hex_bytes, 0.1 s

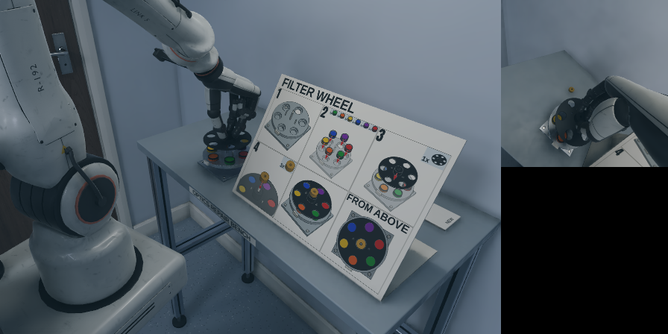R -56 443 891, -1 100 0, 63 1 78, 14, tips 21 48 176, 35 87 178, 8 80 177, -14 61 80, -31 59 72. Base. Camera 1408, 0 53 85, 100 0 0

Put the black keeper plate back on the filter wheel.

8017FE81A800804821FF9800800800800800800800800800800800800800800800800800800
